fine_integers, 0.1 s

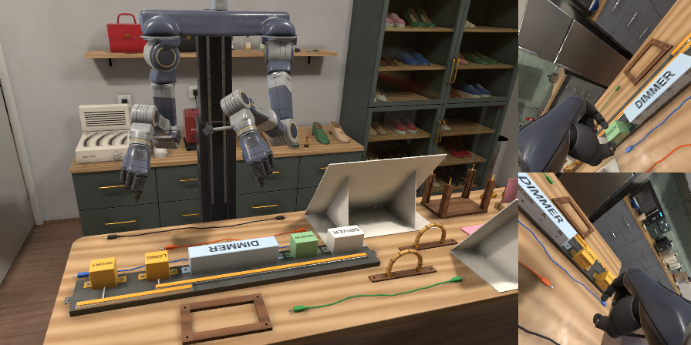R 431 -327 180, 0 -27 -96, 100 0 0, 12, tips 15 27 125, 15 66 125, 6 44 75, -10 41 66, -21 39 60. L 520 20 229, 1 30 -95, -100 1 0, 12, tips 15 -27 124, 15 -66 125, 6 -44 74, -10 -41 66, -21 -39 60. Base. Camera 1482 -260 704, -88 25 -41, 27 96 3
43093,-32687,17960,20768,20739,-2875,1228,1467,2742,12464,1514,6587,12548,619,4352,7475,-966,4052,6588,-2122,3911,5970,51956,2020,22861,-20443,20634,3128,1231,1494,-2731,12446,1515,-6562,12525,613,-4361,7397,-972,-4057,6599,-2124,-3943,5963,0,0,0

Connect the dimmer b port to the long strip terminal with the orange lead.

42875,-32380,18144,20738,20718,-2901,1243,1479,2736,12466,1507,6604,12554,613,4348,7481,-968,4057,6592,-2100,3923,5968,51726,2333,22963,-20462,20652,3081,1252,1476,-2707,12405,1451,-6582,12533,604,-4348,7393,-975,-4063,6604,-2103,-3942,5973,-77,92,7
